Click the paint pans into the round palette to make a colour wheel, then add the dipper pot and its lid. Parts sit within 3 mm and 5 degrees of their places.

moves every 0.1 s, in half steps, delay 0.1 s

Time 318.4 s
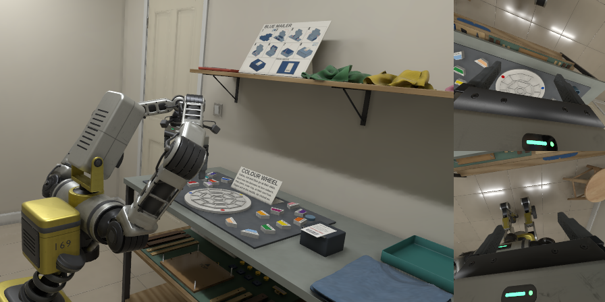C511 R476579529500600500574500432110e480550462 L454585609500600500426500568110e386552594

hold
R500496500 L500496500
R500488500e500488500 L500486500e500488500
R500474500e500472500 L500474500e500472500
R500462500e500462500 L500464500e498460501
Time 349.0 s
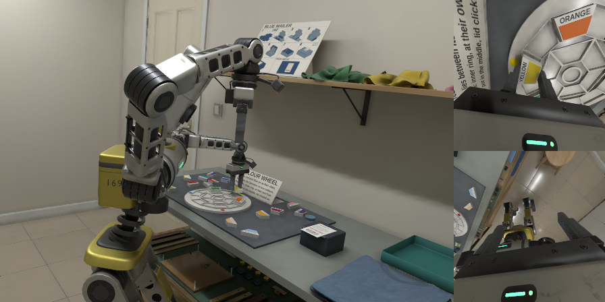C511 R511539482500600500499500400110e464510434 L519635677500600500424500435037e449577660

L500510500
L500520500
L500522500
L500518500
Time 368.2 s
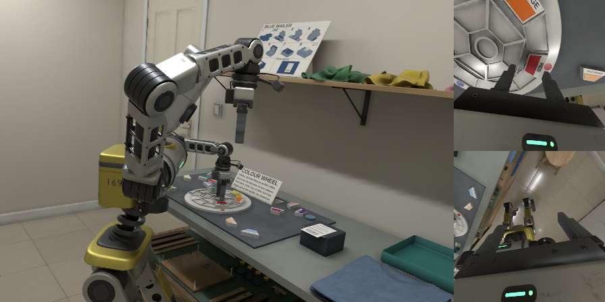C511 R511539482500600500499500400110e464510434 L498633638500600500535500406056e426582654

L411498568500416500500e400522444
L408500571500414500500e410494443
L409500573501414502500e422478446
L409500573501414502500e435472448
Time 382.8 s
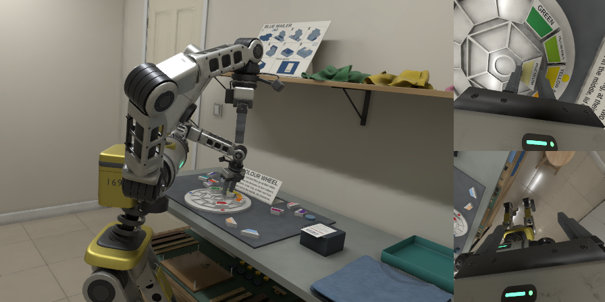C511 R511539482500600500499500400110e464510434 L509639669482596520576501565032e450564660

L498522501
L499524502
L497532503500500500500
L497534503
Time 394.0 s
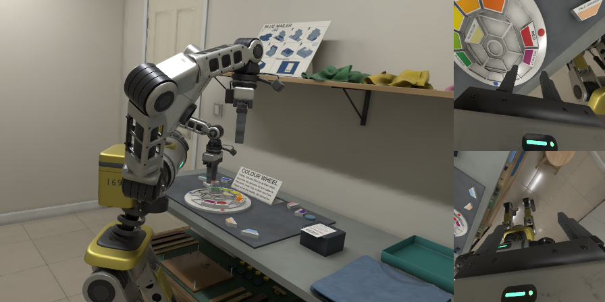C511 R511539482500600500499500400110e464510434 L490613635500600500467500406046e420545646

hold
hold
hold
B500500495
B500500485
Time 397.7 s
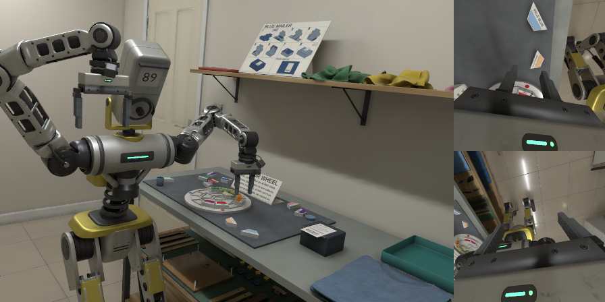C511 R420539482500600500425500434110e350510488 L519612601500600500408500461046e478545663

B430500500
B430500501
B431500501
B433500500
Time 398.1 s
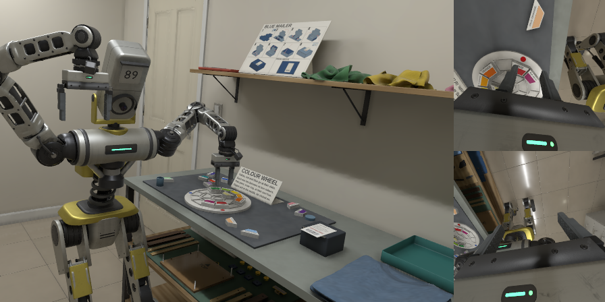C511 R400539505500600500425500433110e330510511 L498612624500600500408500461046e457545687

B437500500
B441500500
B446500501
B451500501
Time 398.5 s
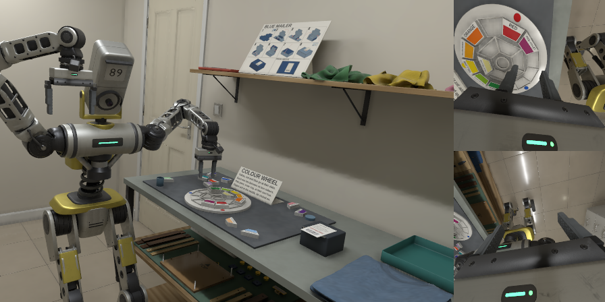C511 R382539526500600500425500433110e313510530 L480612645500600500408500461046e440545706

B457500500
B464500500
B472500500
B481500500
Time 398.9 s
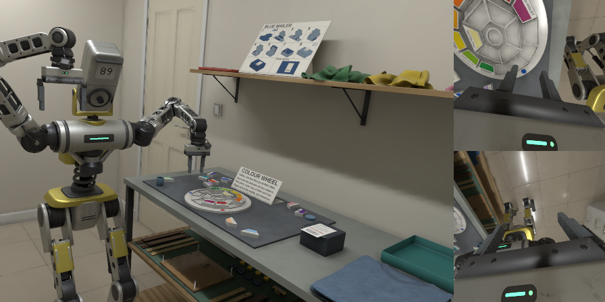C511 R370539539500600500425500433110e302510542 L468612658500600500408500461046e429545718

B489500500
hold
hold
L504502520500496500510 B500500500
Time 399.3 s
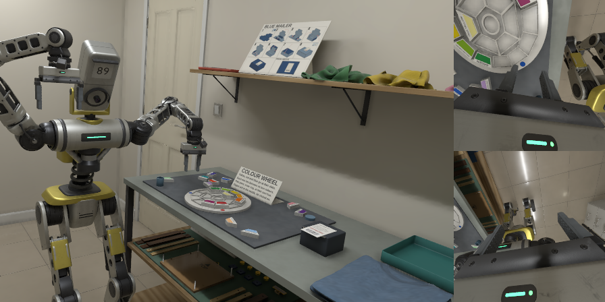C511 R367539542500600500425500433110e300510545 L466612661500600500408500461046e427545720

L505502544500492500500
L507504575500486500500
L514508598500480500500
L515512610500478500500
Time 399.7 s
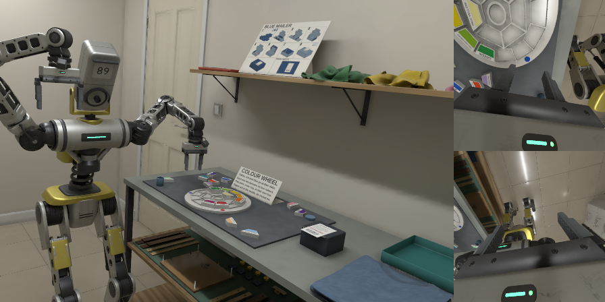C511 R367539542500600500425500433110e300510545 L467613673500600500412500453056e415544723

L515516614500478500500
L515518614502476499500e458510506
L517520614502476499500
L520520613502478499500
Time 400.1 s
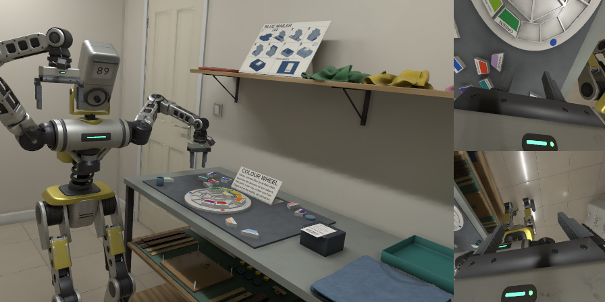C511 R367539542500600500425500433110e300510545 L470617698500600500421500438056e405545724

L522522612502478499500
L520524613502478499500
L517526614500478500500e509526508
L511532609500478500500e513530509
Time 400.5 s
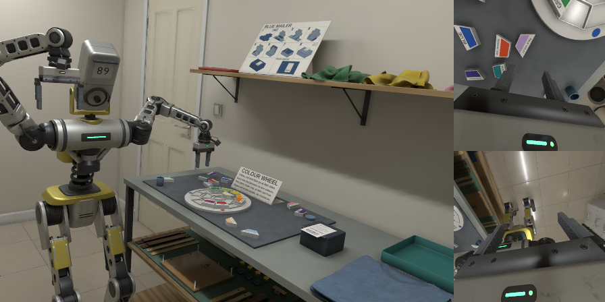C511 R367539542500600500425500433110e300510545 L475622723500600500433500426056e405549725

L506538600502480499500e519530509
L507538575502484499500e519526507
L508534550502490499500
L505520524
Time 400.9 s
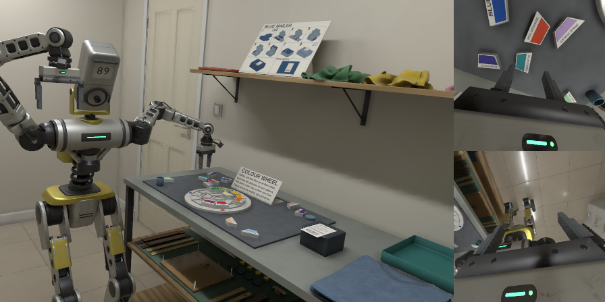C511 R367539542500600500426500433110e300510545 L476630742500600499443499418056e409555727

L502506506502498499500
hold
hold
hold
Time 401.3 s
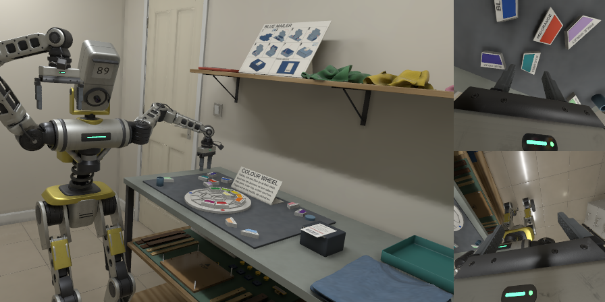C511 R367539542500600500425500433110e300510545 L476632744500600500445500417056e409555727

hold
L502498499
hold
L502500499
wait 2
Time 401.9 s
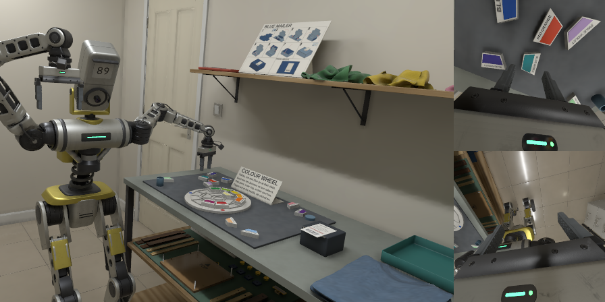C511 R367539542500600500425500433110e300510545 L477631744500600501445500417056e410555727

L499516498
L499534498498498501500
L501540498
L502538499
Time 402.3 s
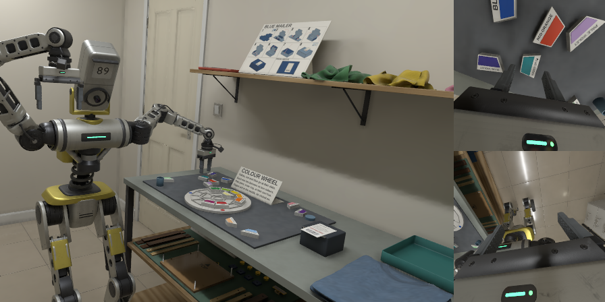C511 R367539542500600500425500433110e300510545 L477637744500600500445499416056e411557727

L500530500
L498522501
L500518500
L500516500
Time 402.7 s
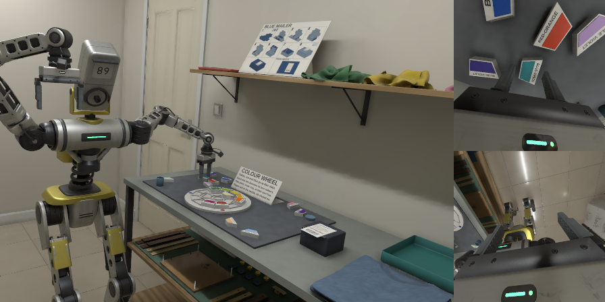C511 R367539542500600500425500433110e300510545 L477643744500600500445500416056e412560727

hold
L500502500
L500500500500500500460
L500500500500500500460
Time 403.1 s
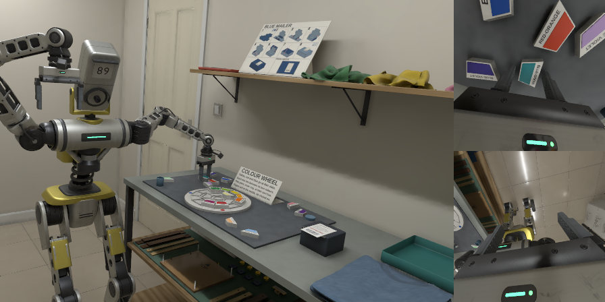C511 R367539542500600500425500433110e300510545 L477644744500600500445500416044e413560728

L500500500500500500460
L500500500500500500490
L500500500500500500490
L500500500500500500490
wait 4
L500478500e492498500
L501454496500502500500
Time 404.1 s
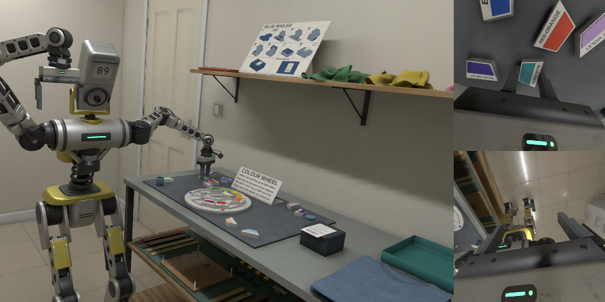C511 R367539542500600500425500433110e300510545 L477642744500600500445500416037e412560728

L502448477500518500500
L503454453500540500500
L507466419500566500500
L508478393500588500500e499492498
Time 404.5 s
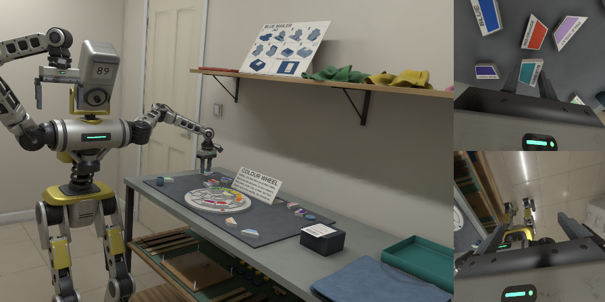C511 R367539542500600500425500433110e300510545 L477632733500600500424500435037e409555727

L511488380500602500500e510500499
L512496376498604501500e525504499
L511500374499604502500e539504497
L511502374498604501500e547512497
